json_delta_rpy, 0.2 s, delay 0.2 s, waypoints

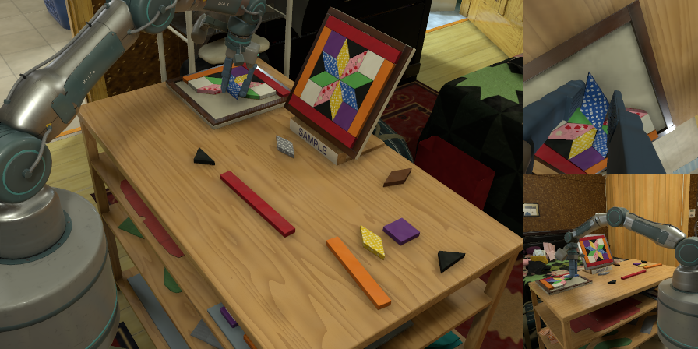R 731 131 60, -11 20 -97, -49 84 23, 37. Base. Camera -279 -870 840, 60 52 -61, 66 -75 2

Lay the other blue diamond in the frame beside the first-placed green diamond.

{"arm": {"position": {"x": 1.2, "y": 2.7, "z": -0.3}, "rotation": {"roll": 0.3, "pitch": -0.3, "yaw": -0.2}, "grip": 0.38}, "base": {"forward": -0.2, "left": -0.6, "turn_left": 0.0}}
